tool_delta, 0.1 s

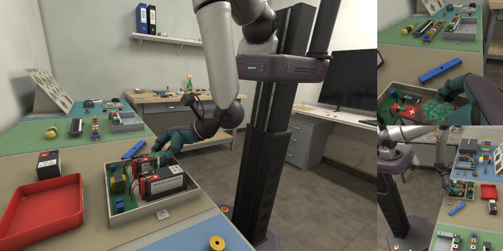R -76 250 444, -57 77 -30, -46 0 89, 36, tips 15 22 124, 24 73 125, 6 73 125, -10 40 62, -21 40 56. Base. Camera 298, 1 31 95, 100 -4 0

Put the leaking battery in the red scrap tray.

R501500499500500500485t504541483i498476493m499477491r500500498l500500499 B500500500
